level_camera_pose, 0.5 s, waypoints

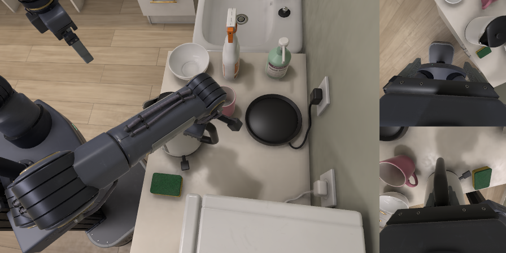R -74 691 274, -18 98 7, -36 0 -93, 24. L -345 472 426, 0 100 0, 61 0 -79, 110. Camera 840, -13 92 37, 99 14 0
R481673318482598507464500407024 L414618356500600500561500421110

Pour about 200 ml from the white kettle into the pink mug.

R481676318484599507463500407045
